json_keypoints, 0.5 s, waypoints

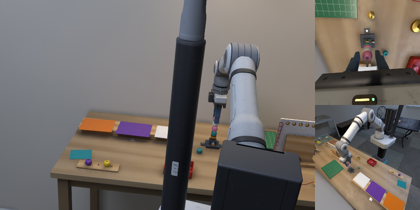R 733 140 935, 1 0 -100, -98 -22 -1, 39. Camera -706 45 1588, 89 22 -40, 27 -96 7
{"arm": {"points": [732.1, 139.7, 1054.6, 761.5, 146.4, 934.8, 704.1, 133.4, 934.5]}}

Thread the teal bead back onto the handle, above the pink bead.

{"arm": {"points": [723.8, 143.5, 1112.0, 753.0, 150.2, 992.1, 695.6, 137.3, 991.8]}}
